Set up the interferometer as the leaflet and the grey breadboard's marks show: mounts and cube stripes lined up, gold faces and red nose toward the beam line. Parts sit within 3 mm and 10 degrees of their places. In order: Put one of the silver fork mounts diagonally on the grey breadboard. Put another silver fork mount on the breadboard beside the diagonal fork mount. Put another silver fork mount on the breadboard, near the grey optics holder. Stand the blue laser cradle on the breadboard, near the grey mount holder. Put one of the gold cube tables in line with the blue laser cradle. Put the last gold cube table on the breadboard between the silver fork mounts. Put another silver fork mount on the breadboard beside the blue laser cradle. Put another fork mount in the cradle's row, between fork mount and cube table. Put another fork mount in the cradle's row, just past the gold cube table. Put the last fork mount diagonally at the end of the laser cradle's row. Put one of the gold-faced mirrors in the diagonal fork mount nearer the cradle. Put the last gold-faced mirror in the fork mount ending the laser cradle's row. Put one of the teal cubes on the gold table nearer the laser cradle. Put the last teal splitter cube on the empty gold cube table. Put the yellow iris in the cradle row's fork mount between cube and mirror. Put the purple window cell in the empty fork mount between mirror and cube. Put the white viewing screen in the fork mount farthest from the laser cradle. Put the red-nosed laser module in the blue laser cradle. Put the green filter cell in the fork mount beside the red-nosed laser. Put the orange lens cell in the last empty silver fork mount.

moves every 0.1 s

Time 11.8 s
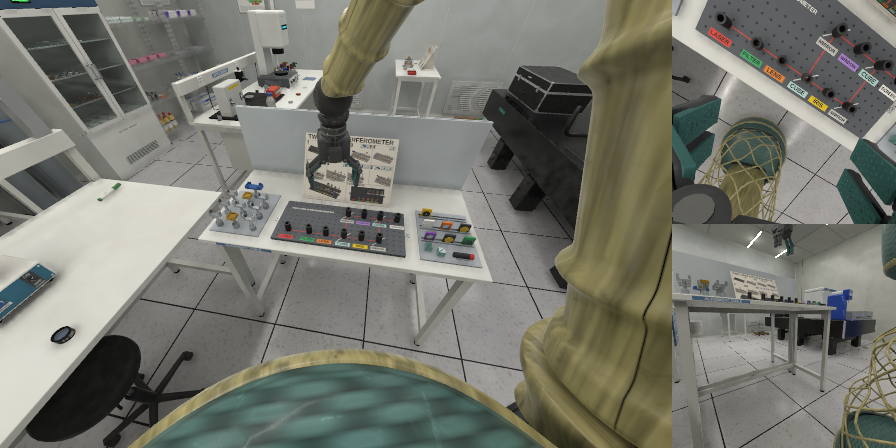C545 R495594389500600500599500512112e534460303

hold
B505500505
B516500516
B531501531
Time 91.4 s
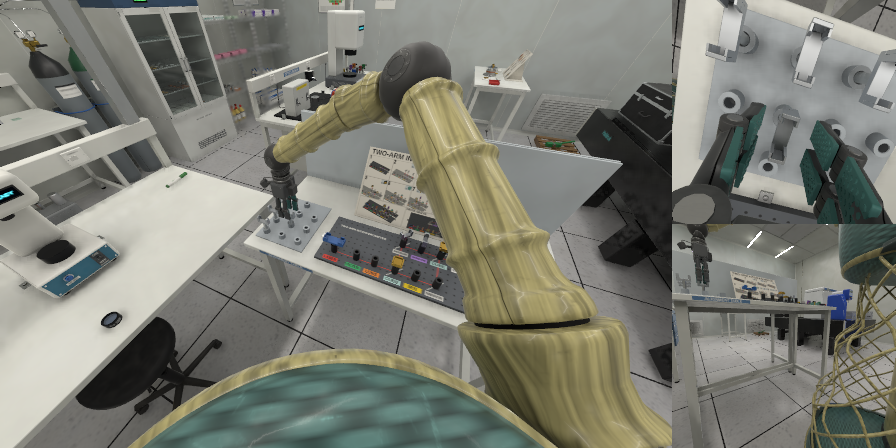C545 R449649419500600499539500592046e530524361

R500511499e501508503
R500507499
R500503500
hold
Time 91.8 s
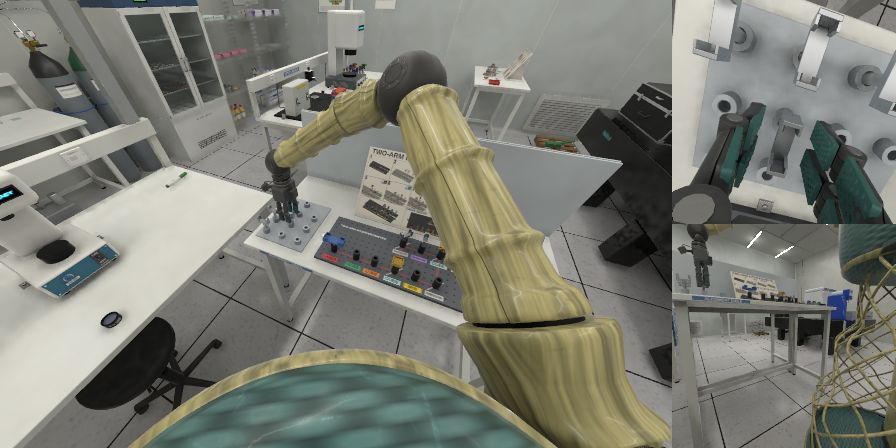C545 R449652419500600499539501592046e530526362

R500500500501500500460
R501500500501500500460
R500499500500500500460
R500499500500500500467
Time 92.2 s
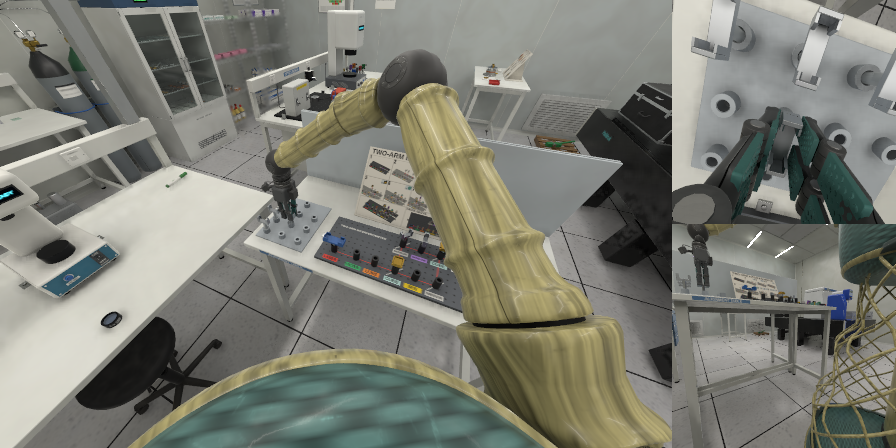C545 R449652419500600500539500592020e530526362

hold
hold
R500498500
R500494500
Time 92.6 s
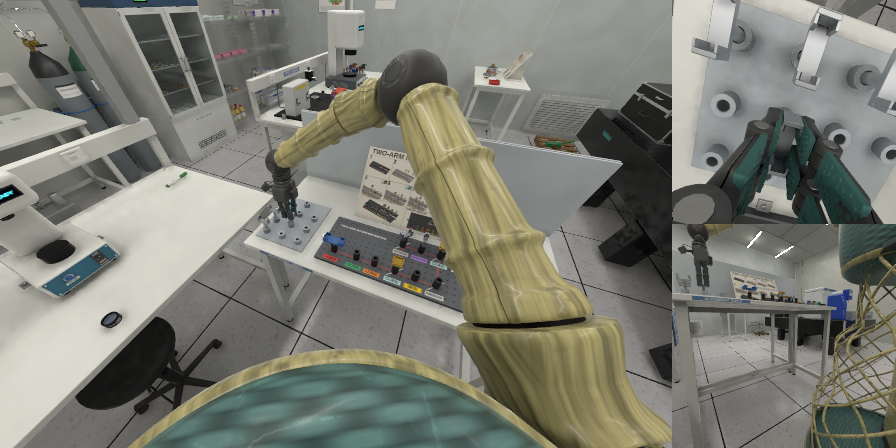C545 R449652419500600500539500592016e530526361

R499487500
R499477499500499500500
R500469499500497500500
R501467499500493500500
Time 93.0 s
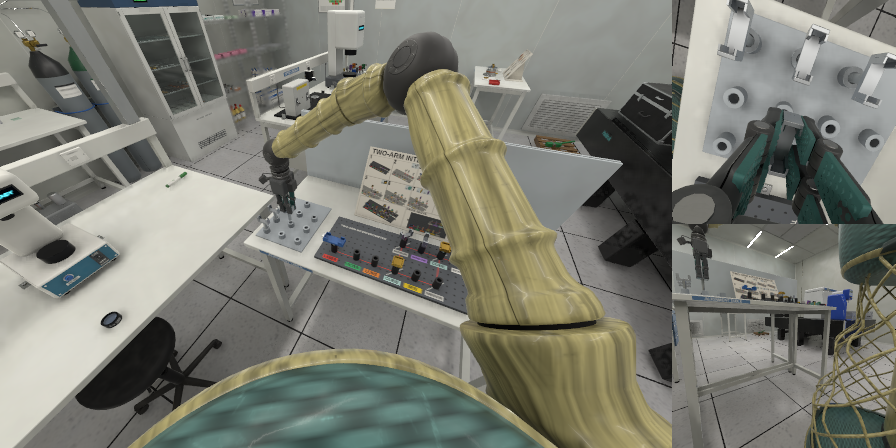C545 R449641419500600501536499593016e532521359

R503469498499489500500e515488497
R510472493499485500500e522487497
R518474489500482500500e528483495
R525481483500481500500
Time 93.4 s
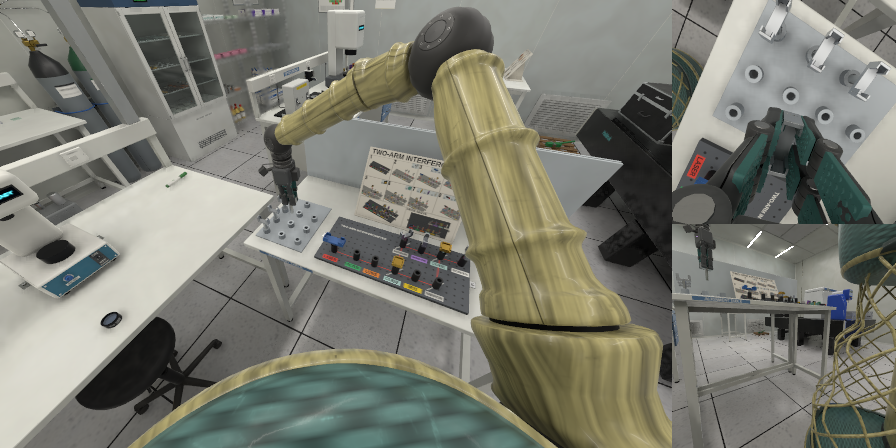C545 R455630416500600501513499599016e541514357

R529490480499482500500
R531496480499482500500
R531498480499481500500
R531498479500481500500
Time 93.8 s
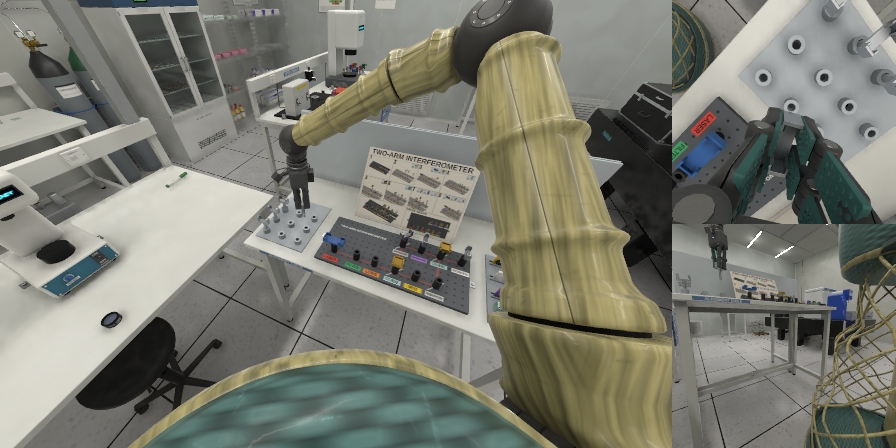C545 R468628407499600500485500599016e556508355

R531498479500482499500e536495494
R532497479499481499500
R532498480499481500500
R531498480499482500500
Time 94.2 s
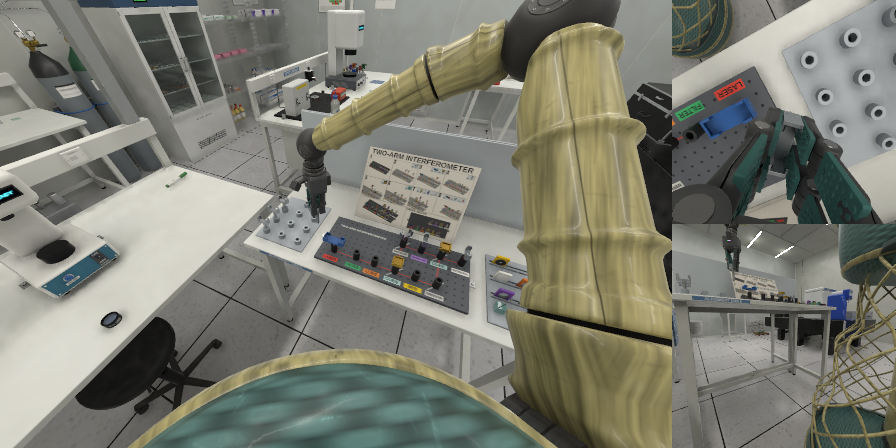C545 R482627398499600500458500591016e572506352

R531498479500482499500
R531498479500482499500
R531498479499481500500e538502490
R531498480499481500500e539504490
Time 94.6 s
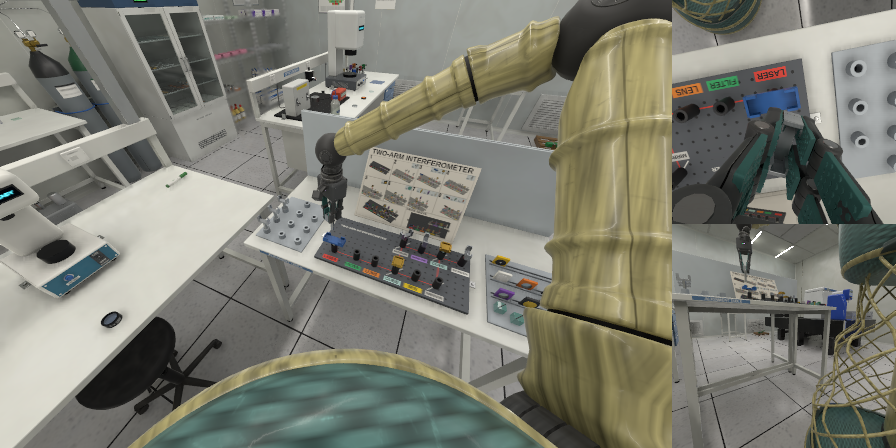C545 R496626389500600500434500575016e587505347

R532498480500482500500e537503488
R531498479500482499500
R530498479499482499500
R528502481499482500500
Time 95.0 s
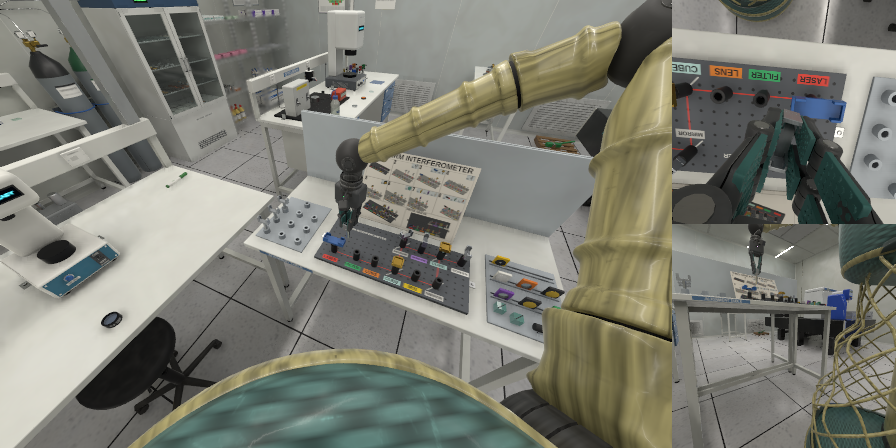C545 R508626382500600500418500558016e603506341

R525507483499484500500
R518516488500488499500e518511497
R510521493500492499500
R504522497
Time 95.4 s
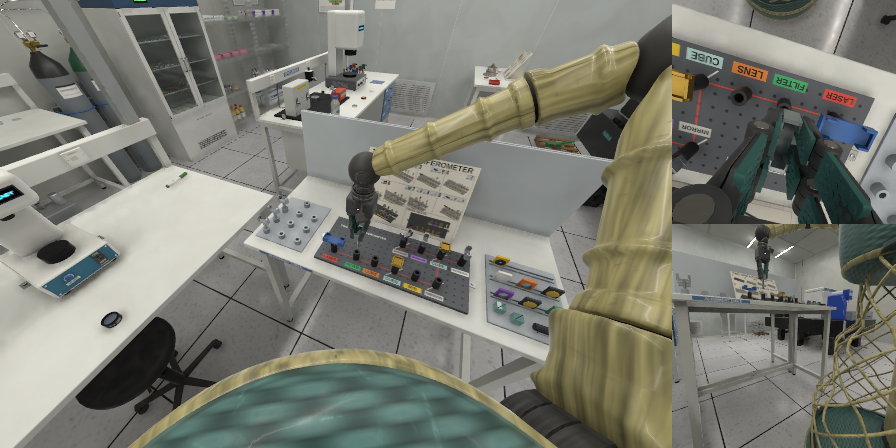C545 R516633376500600500409500540016e611510339

R501517500500499500500
R500511500
R500506499
hold
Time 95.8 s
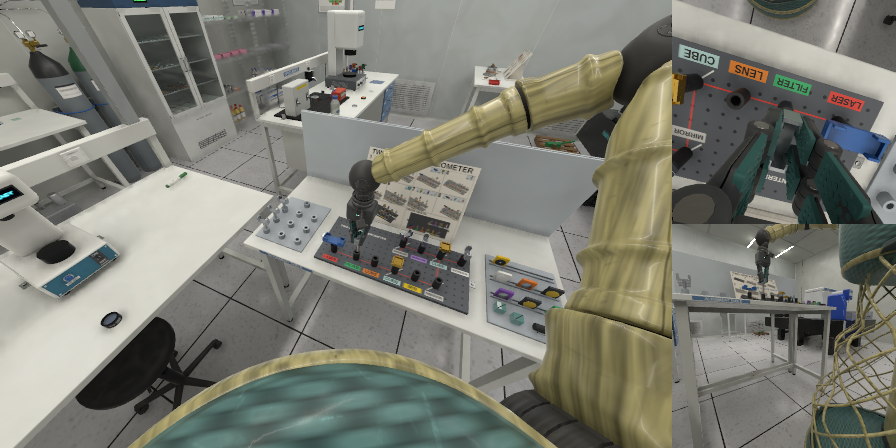C545 R516638376500600500408500540016e610512341

R499500500
hold
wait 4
R499499499
hold
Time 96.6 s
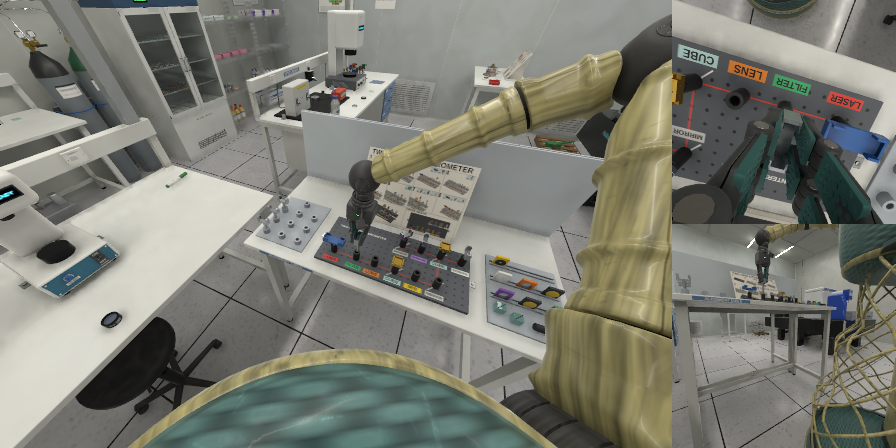C545 R516638376500600500408500540016e610512342

hold
hold
R499503500
R499508501
R500514501
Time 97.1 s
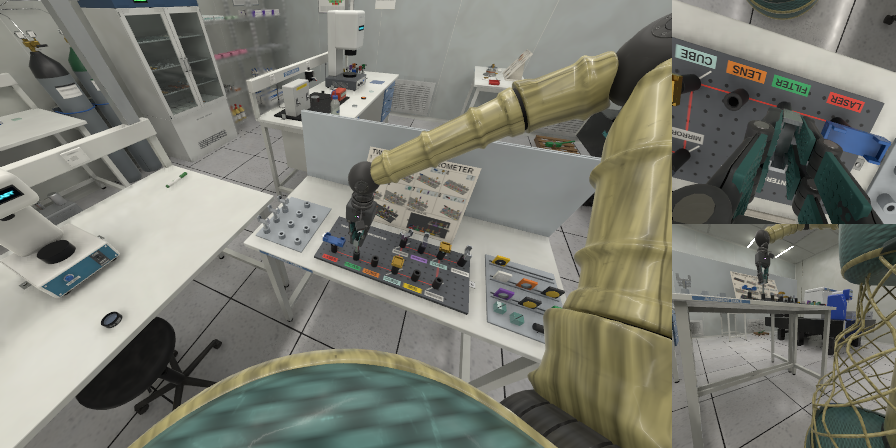C545 R516639376500600500408500540016e609513342

R500518500e496511508
R500520499
R500519499
R499514500
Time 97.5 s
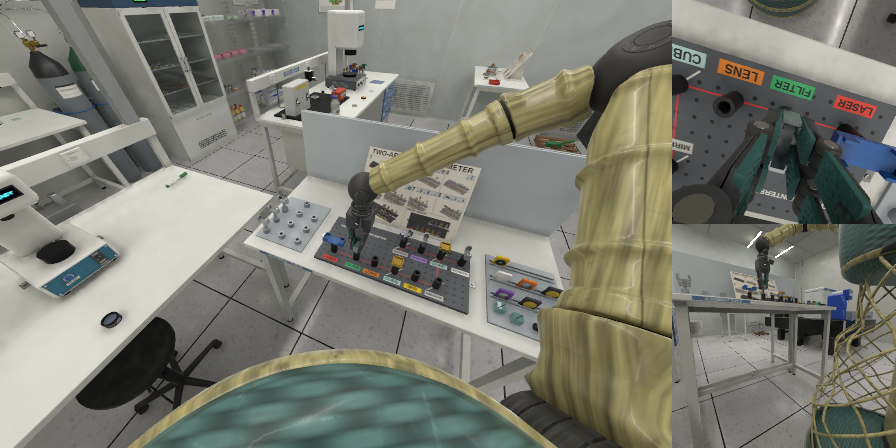C545 R516648376500600500408500540016e607517346

R499510499
hold
hold
hold
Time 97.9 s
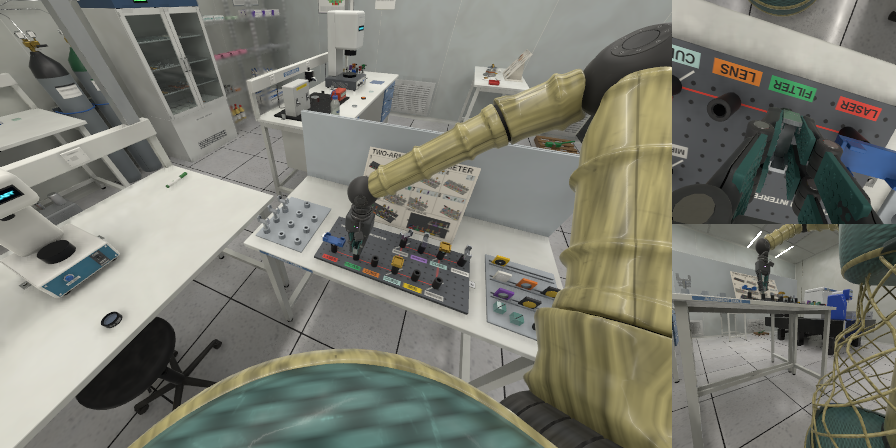C545 R516650376500600500408500540016e606517347

R500503500499500500516
hold
hold
hold
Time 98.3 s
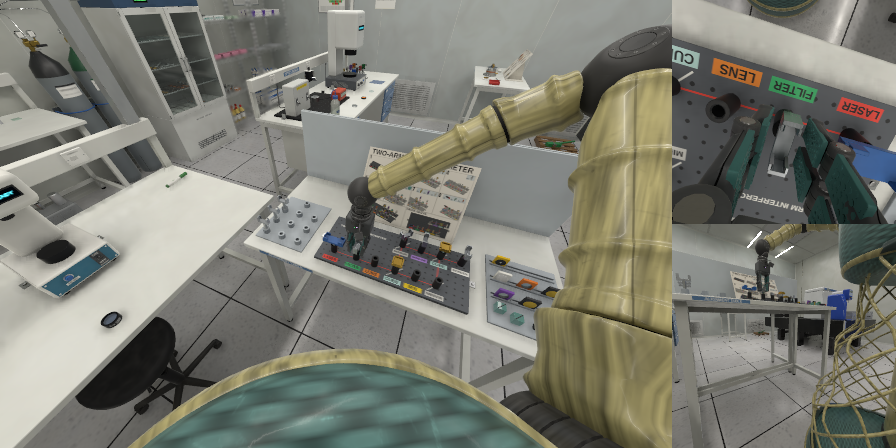C545 R516651376500600500408500540032e606518347

R500498499
R499493499
R499487500500500500514
R499476500e508491491
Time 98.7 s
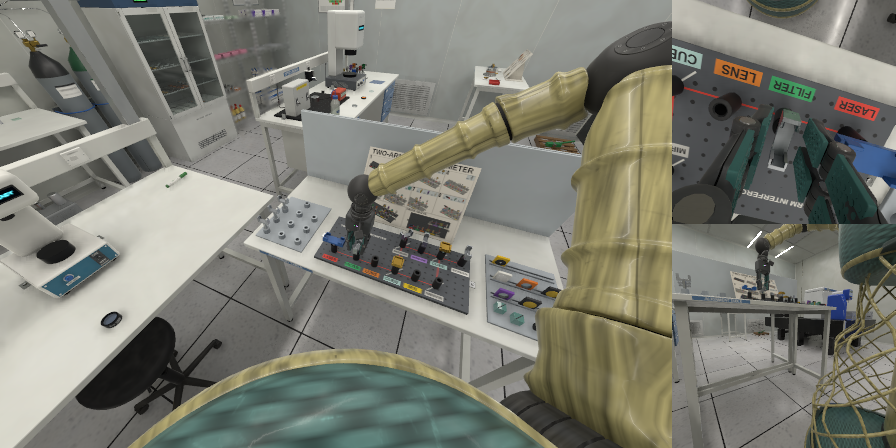C545 R516648376500600500408500540038e606516346

R498468500500502500500e508487488
R492469503500506500500e498486492
R483475506500510500500e488487498
R472486510500514500500e475490507
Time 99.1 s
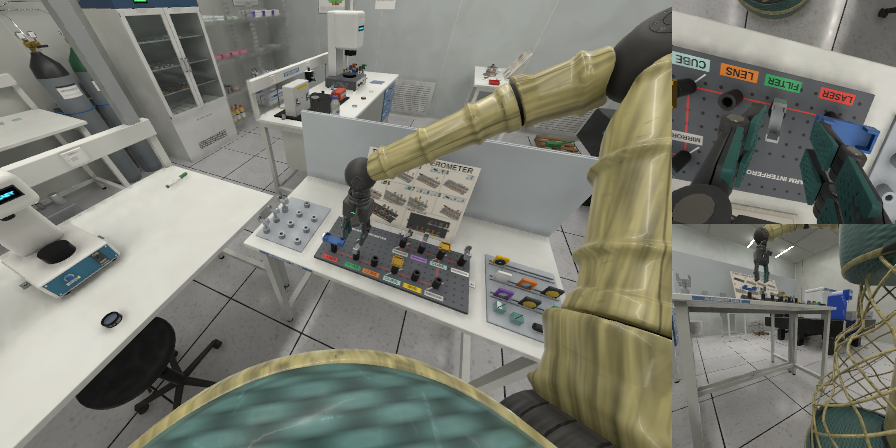C544 R513636377500600500411500546046e606511343

R464493514500517500500e464493513
R461498515500519500500e459495515
R461499515500519500500e459497514
R460499515500519500500e459498513
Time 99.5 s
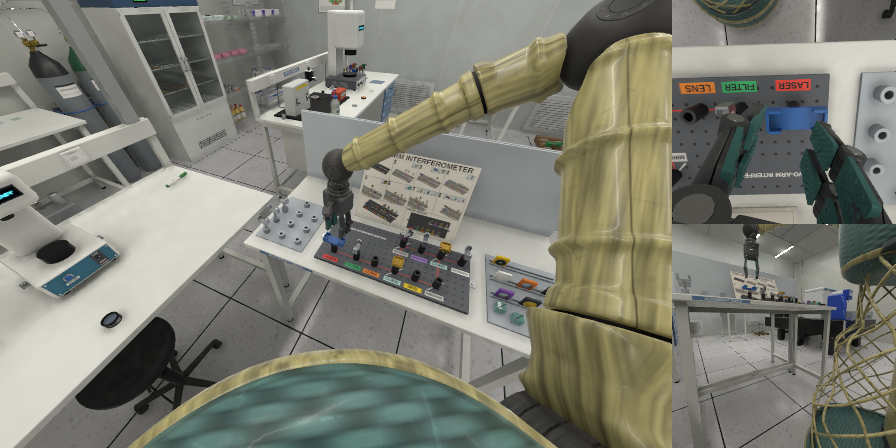C545 R497633383500600500428500570046e590508348

R460499515500519500500e459499512
R460499515501519500500e460499510
R460499515501519500500
R461499514501518501500
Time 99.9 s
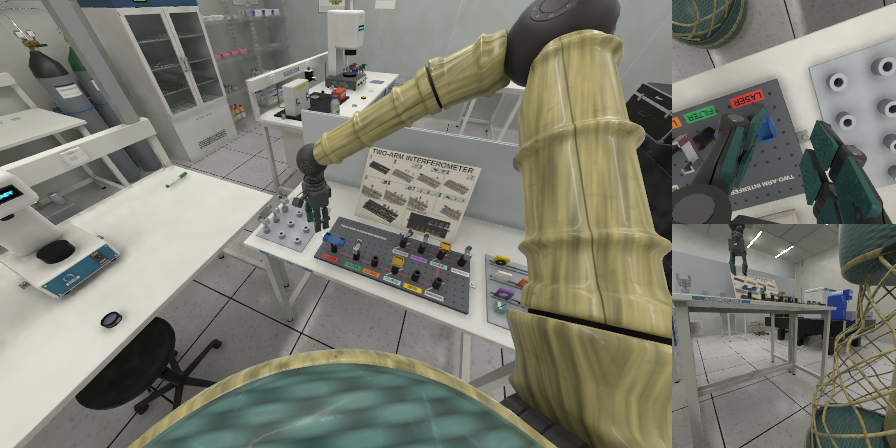C545 R479633390501600500451501587046e571508353

R460499515500518501500
R461499515500519500500e461504506
R461499515501519500500e461505505
R460499515501519500500
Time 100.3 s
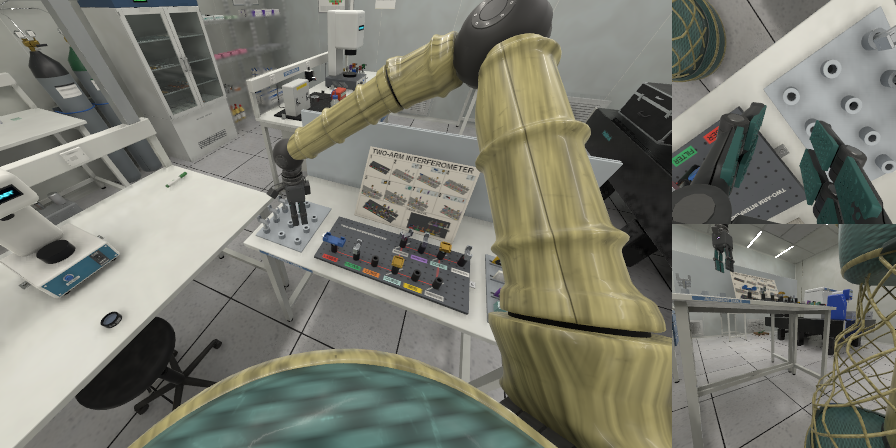C545 R462633396500600499477501597046e554509355

R460499514501519500500
R461499514501518501500
R461499515501518501500
R461499515500519500500e463512501
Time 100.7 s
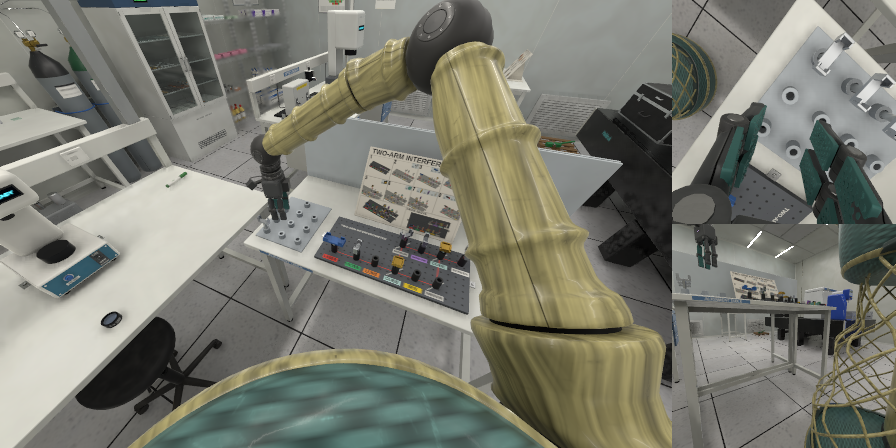C545 R447633402500600500502500600046e536512356

R461500515500519500500e464514501
R463503514501518500500e464514500
R467506512501516501500e467514499
R476515509501512501500e473516500
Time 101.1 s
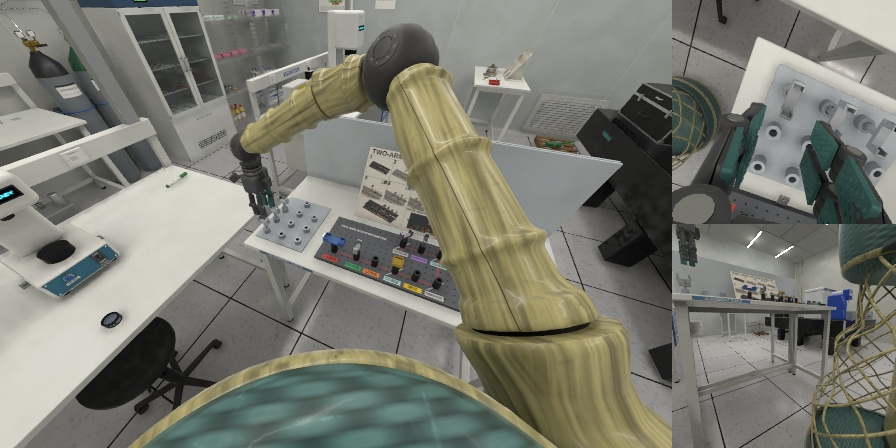C545 R429634409500600499532501595046e521519356

R485522506501508500500e481517502
R494522503501504500500
R499516501
hold
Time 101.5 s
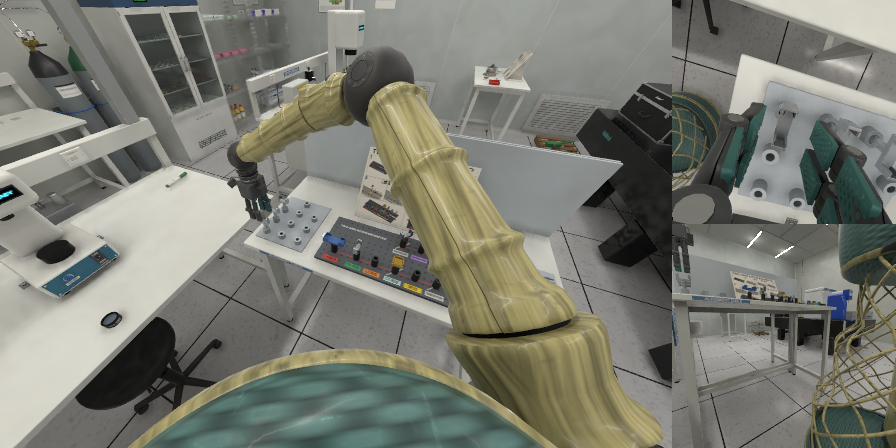C545 R425642410500600500539500592046e515525357

R500502499
R500500500500500500500
hold
hold
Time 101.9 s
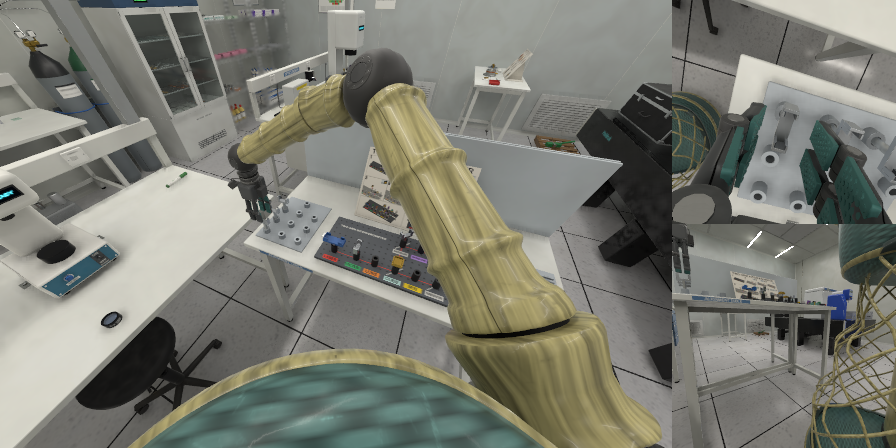C545 R425643410500600500539500592046e515525357

R500501500
R500505500
R500510500
R500514501
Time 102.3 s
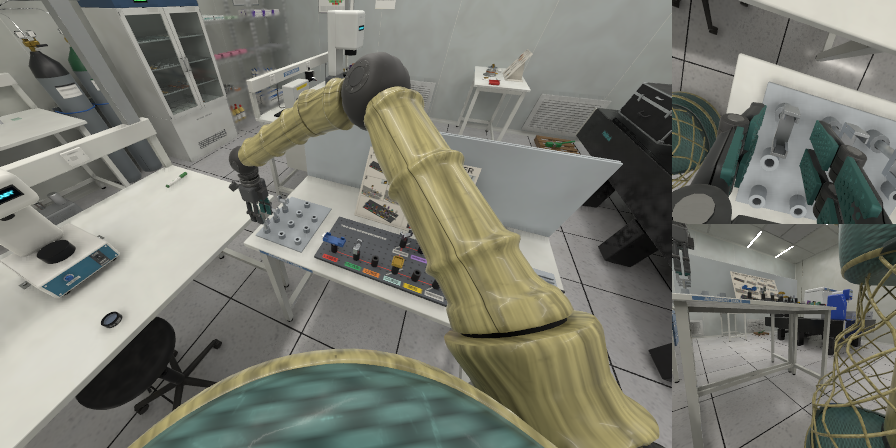C545 R425646411500600500539500592046e514526358

R500516501
R500515500
R500512499
R500507500
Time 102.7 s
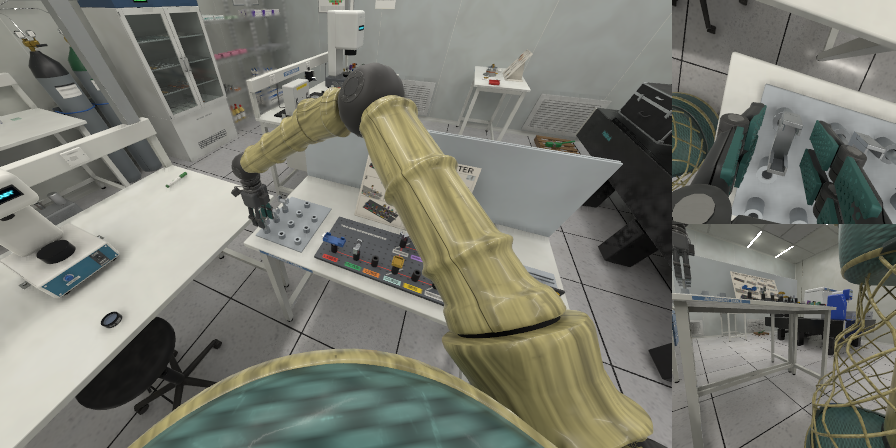C545 R425652411500600500539500592046e513530358

hold
hold
R500500499500500500460
R500500499500500500460
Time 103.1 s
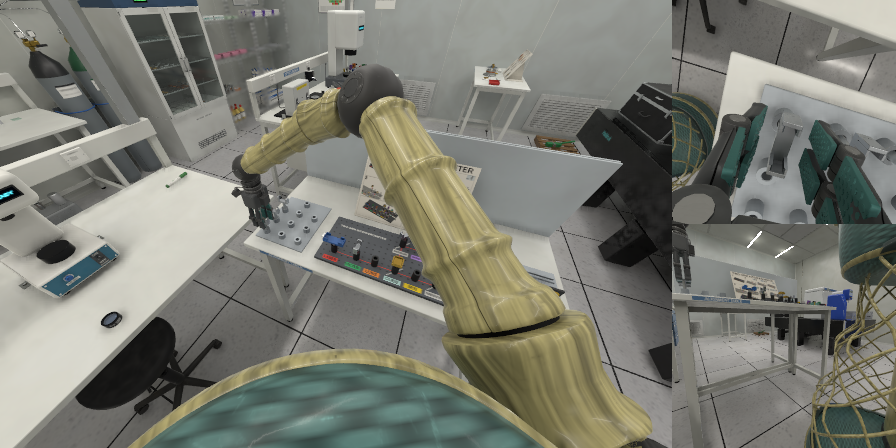C545 R425652411500600500539500592036e512530359

R500500500500500500460
R500499500500500500475
hold
hold
hold
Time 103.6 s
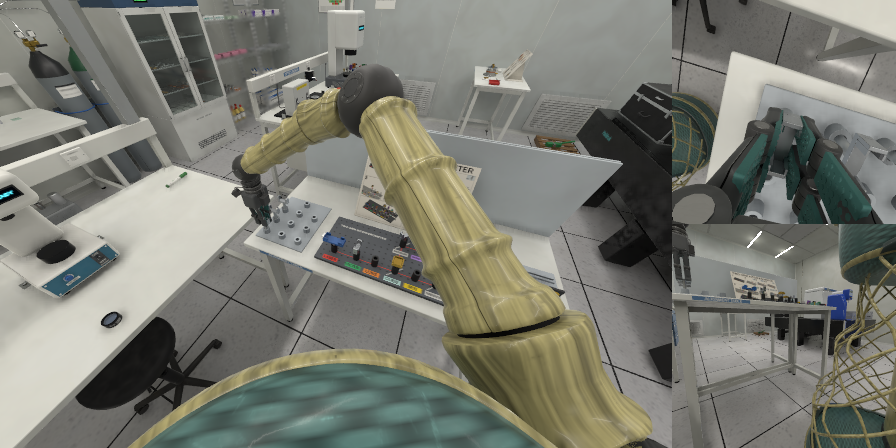C545 R425652411500600500539500592016e513530359

R500494500
R500486500
R500473500500499500500
R501463499500497500500e510482496
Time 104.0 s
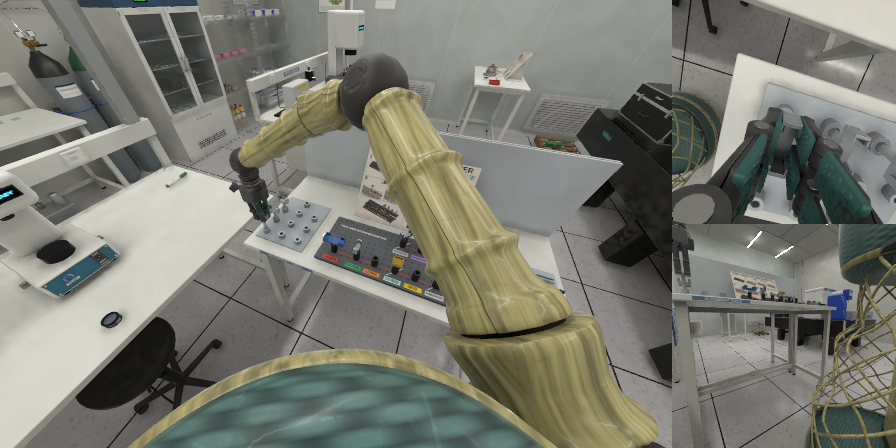C545 R425646411500600500539500592016e514527357

R504458498500492500500e516479496
R510459496500487500500e521478496
R522468491499485500500
R534479486499484500500
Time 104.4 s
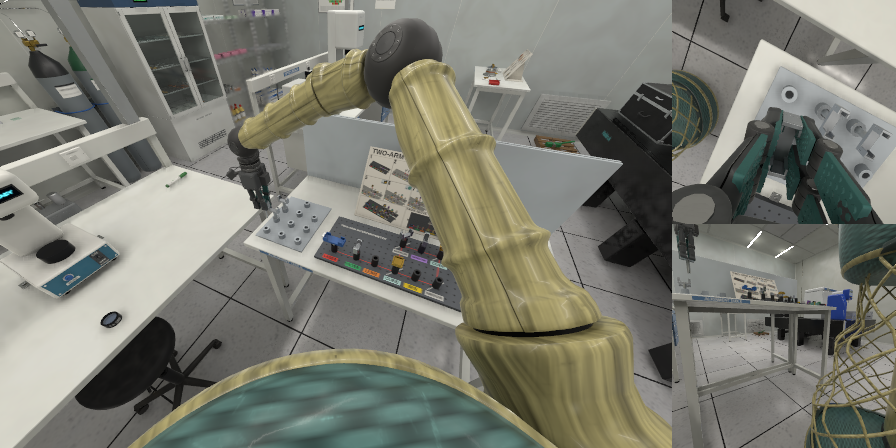C545 R432629408500600500520500598016e523517356

R543489484500482500500
R548496482499481500500
R549499480499481499500e550488500
R549499480499481499500
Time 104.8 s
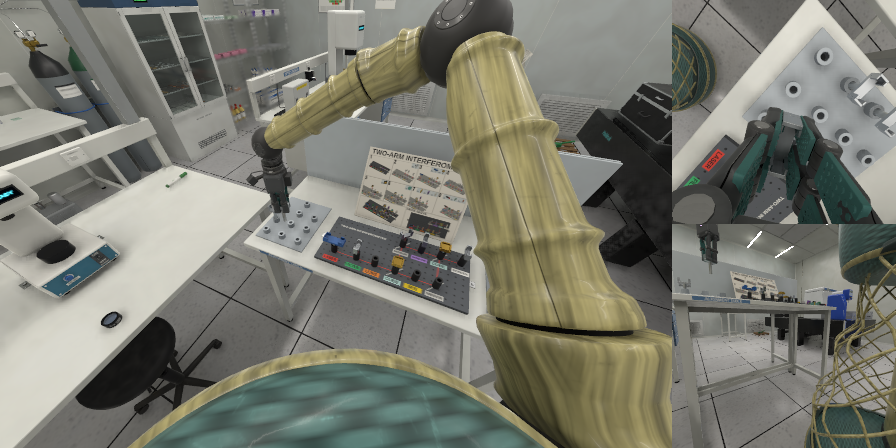C545 R449627401500600501495499600016e543508355

R549499480499481500500
R550499480499481500500
R550499480500481499500e550494492
R550500481500481499500
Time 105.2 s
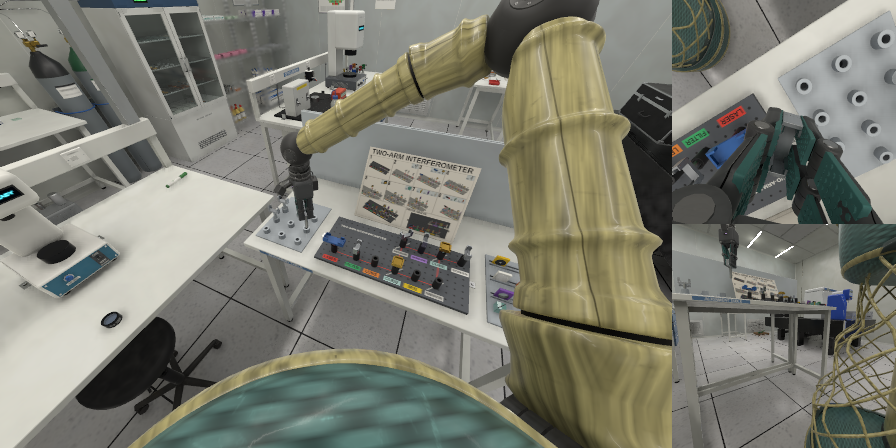C545 R473626392500600501464499593016e565504352

R550499481499481499500
R549499480499481499500
R549499480499481499500e553501486
R549498481499481500500e554505485
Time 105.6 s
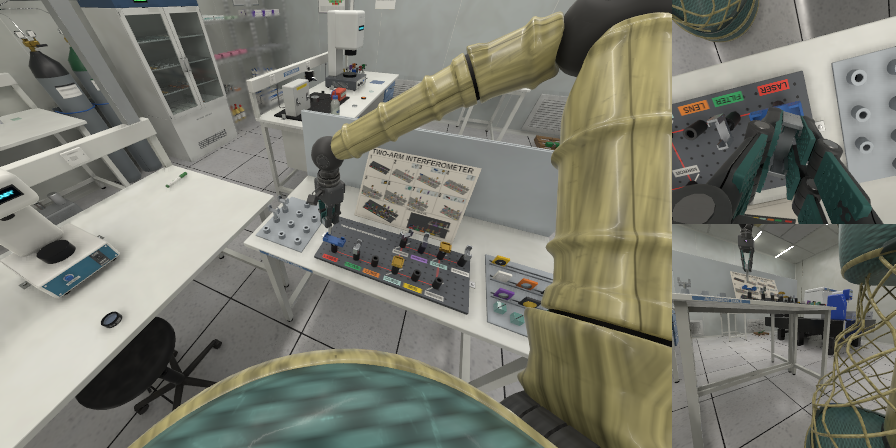C545 R495626384500600500439499579016e587503346

R550499481499481500500e553505482
R550500480500481499500e551505479
R549499480500481499500e551507477
R548499481499481499500e551509475
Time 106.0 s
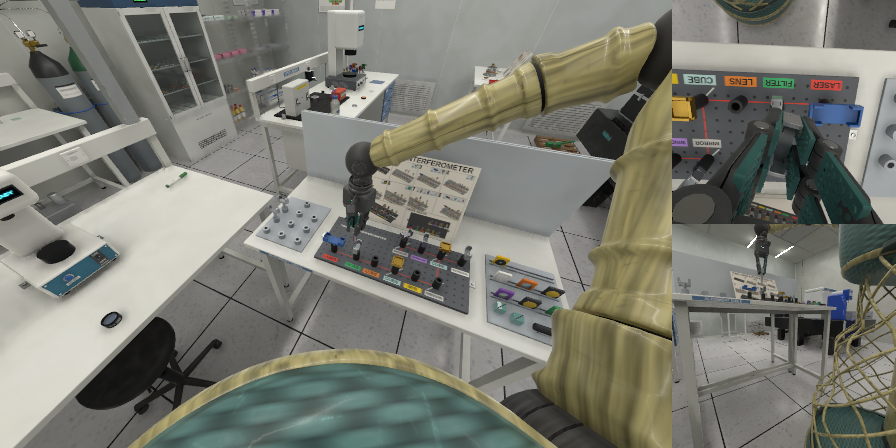C545 R513625376499600501421499562016e610506337

R546502482499483499500e546511476
R539507485499485499500e540511479
R528515490500489499500e525512489
R516523493500493499500e512513499
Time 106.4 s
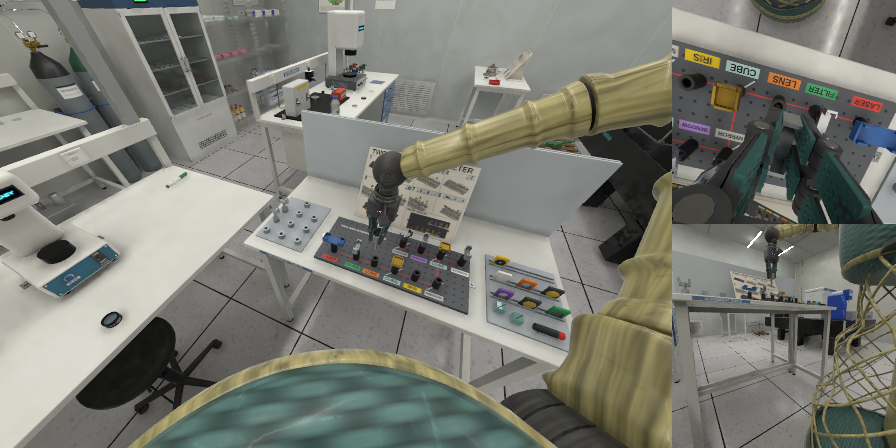C545 R531630370500600500409499541016e626511329

R507524497
R502519500
R500512500
R500506499
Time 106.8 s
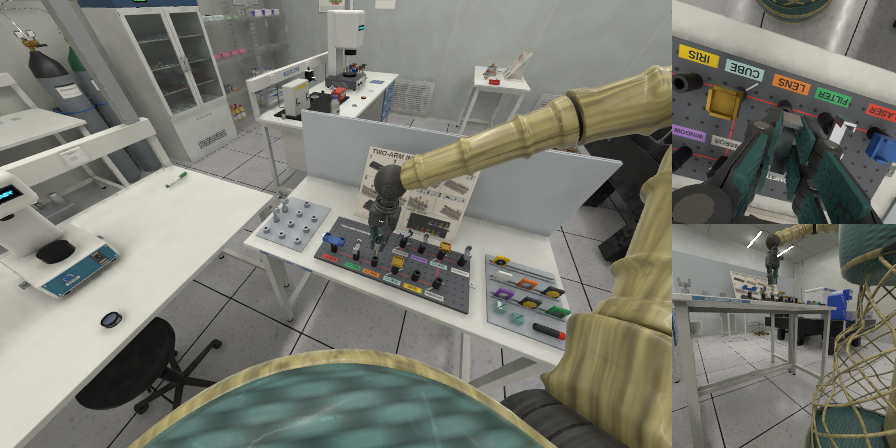C545 R532637369500600500408500540016e626514331

R500502499
hold
hold
R499499500
R499500500
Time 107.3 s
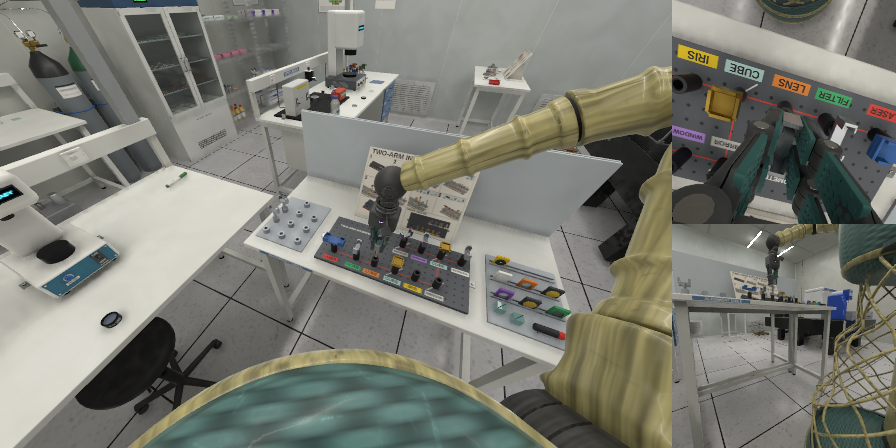C545 R532638369500600500408500540016e626514332

R499503500
R499507500
R499514501
R500519500e497510509
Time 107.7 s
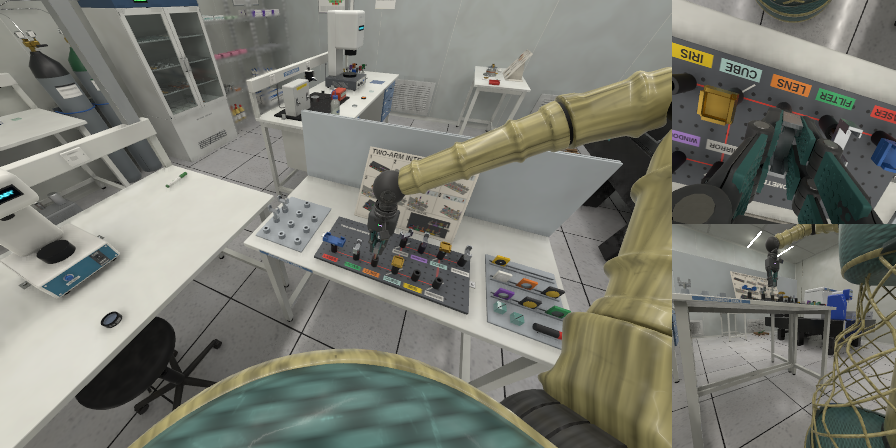C545 R532642369500600500408500540016e625515334

R500521500e497512510
R500521500
R500516500
R499510500
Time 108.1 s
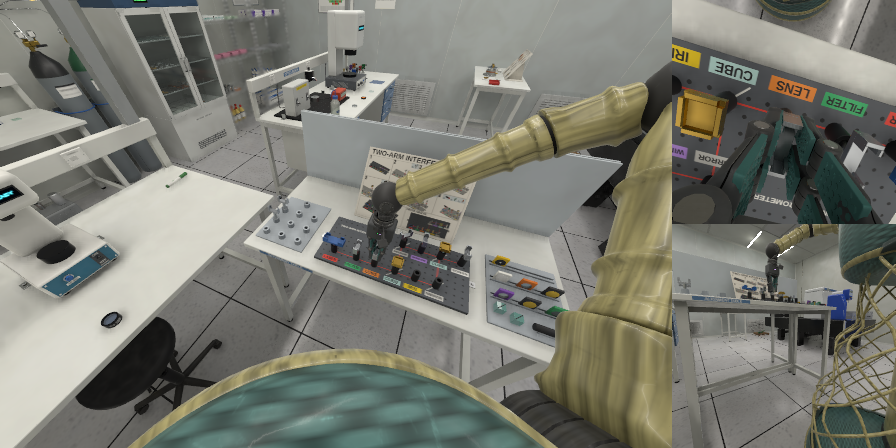C545 R532650369500600500408500540016e623520337

R499505500
hold
hold
R500501500500500500516
hold
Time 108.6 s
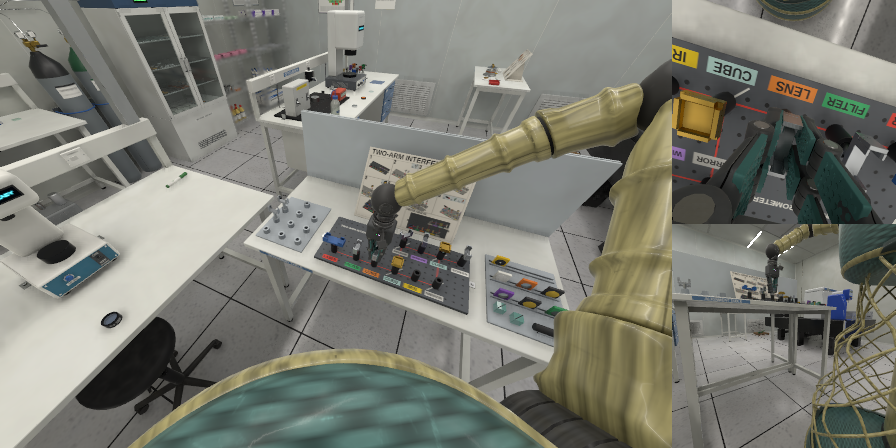C545 R532651369500600500408500540016e622520338

hold
hold
R500496499
R499490499
